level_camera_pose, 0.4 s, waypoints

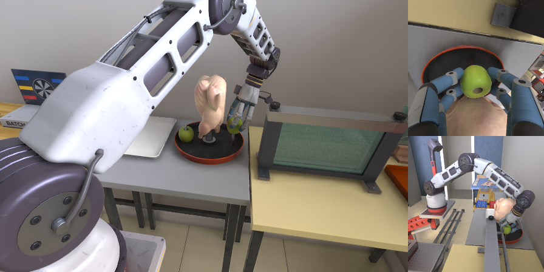R 128 419 731, -32 93 -19, 6 -18 -98, 41, tips 19 -29 146, 18 28 146, -18 30 146, -18 -29 146. Base. Camera 520, 1 55 84, 100 -3 0
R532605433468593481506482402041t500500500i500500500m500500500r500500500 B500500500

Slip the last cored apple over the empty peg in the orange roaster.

R532613433468593481506482402027t500509498i501489497m501487497r500514496
